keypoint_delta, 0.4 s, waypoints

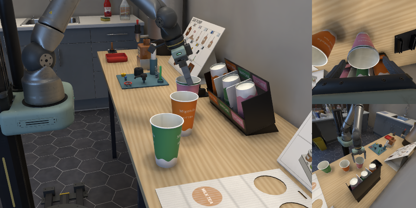R 117 351 1084, 37 93 0, 1 0 100, 108. Camera 502, 0 39 92, 100 0 0

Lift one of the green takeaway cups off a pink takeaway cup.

R500500500500499527499499473
